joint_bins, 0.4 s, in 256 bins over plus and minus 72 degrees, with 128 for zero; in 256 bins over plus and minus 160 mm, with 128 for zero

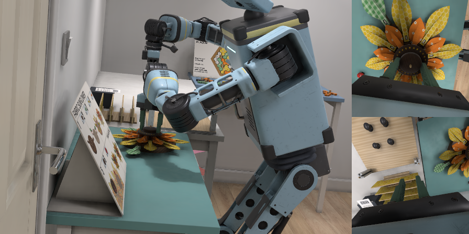R joints 122 73 -98 121 -86 91 -132, 404 -355 202, 0 0 -100, 1 100 0, 28. L joints 76 1 -70 94 53 -107 147, 401 -59 68, 0 0 -100, -92 40 0, 55. Torso joints 450. Base. Camera 513 1969 587, -10 -97 -22, -99 7 11

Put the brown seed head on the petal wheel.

128 128 128 128 128 128 128 66 141 131 113 128 142 141 54 104 128 128 128 128
